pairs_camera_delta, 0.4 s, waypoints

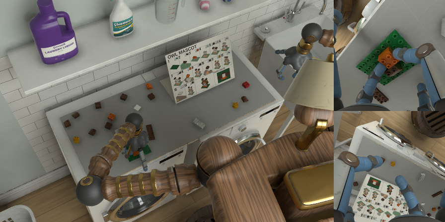R 588 -168 1704, -5 56 83, -97 18 -18, 44, tips 0 -32 179, 146 0 158, 0 32 179, -146 0 158. L -164 204 1825, -6 55 83, -87 38 -32, 24, tips 0 23 177, 115 0 177, 0 -21 177, -115 0 177. Base. Camera 1674, 5 -56 -83

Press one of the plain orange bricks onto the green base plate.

R: position x=-1 y=-1 z=+0 grip=-1 thumb thumb_x=+0 thumb_y=+0 thumb_z=+0 index index_x=+1 index_y=+0 index_z=-1 middle middle_x=+0 middle_y=+0 middle_z=+0 ring ring_x=-1 ring_y=+0 ring_z=-1 | L: position x=+0 y=+0 z=-1 rotation rx=-0.1 ry=+0.1 rz=-0.1 grip=+2 thumb thumb_x=+0 thumb_y=+2 thumb_z=+0 index index_x=+0 index_y=+0 index_z=+0 middle middle_x=+0 middle_y=-1 middle_z=+0 ring ring_x=+0 ring_y=+0 ring_z=+0 | base forward=+0 left=+0 turn_left=+0.0
